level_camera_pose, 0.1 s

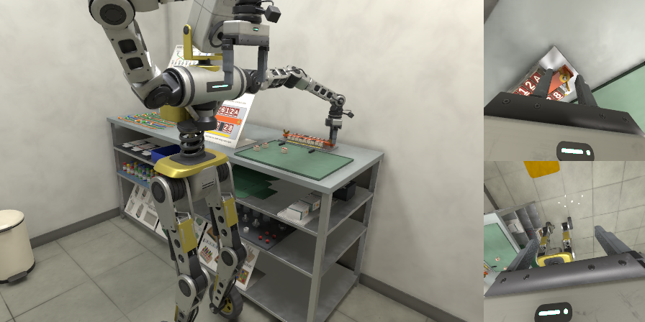R 11 59 750, 0 100 0, -64 0 -76, 110. L 483 425 1548, 0 100 0, -5 0 -100, 44. Base. Camera 1326, 1 34 94, 100 -2 0
R503515437500600500436500424110 L621606637500600500495500400044 B500500500

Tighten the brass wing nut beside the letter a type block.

hold
